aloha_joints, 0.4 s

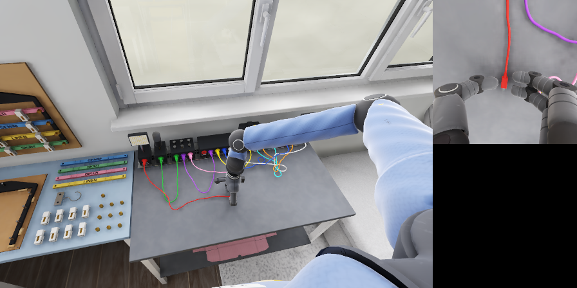R joints 63 45 -103 105 -62 -25 159, 583 -202 22, -1 -1 -100, 97 -23 -1, 24, tips 0 -24 159, 15 23 160, -15 23 160. Torso joints 891. Base. Head -16 49. Camera 132 39 960, 63 -21 -75, -28 -96 4
[1.102, 0.781, -1.791, 1.832, -1.085, -0.436, 2.770, 0.16, 0.000, -0.024, 0.159, 0.015, 0.023, 0.160, -0.015, 0.023, 0.160, 0.891, 0.000, 0.000, 0.000, -0.284, 0.851]

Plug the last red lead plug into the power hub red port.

[1.082, 0.765, -1.808, 1.794, -1.041, -0.445, 2.739, 0.16, 0.000, -0.024, 0.159, 0.015, 0.023, 0.160, -0.015, 0.022, 0.160, 0.892, 0.000, 0.000, 0.000, -0.284, 0.851]
